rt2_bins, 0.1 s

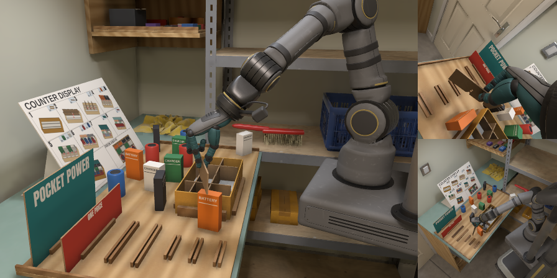R 342 356 185, 5 3 -100, 83 55 6, 0, tips 13 31 105, 14 42 105, 6 37 56. Base. Camera 5 933 461, 46 -83 -32, -87 -48 1

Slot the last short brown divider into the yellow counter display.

0 134 115 125 128 128 150 255 128 128 128 128 128 128 128 128 128 128 128 128
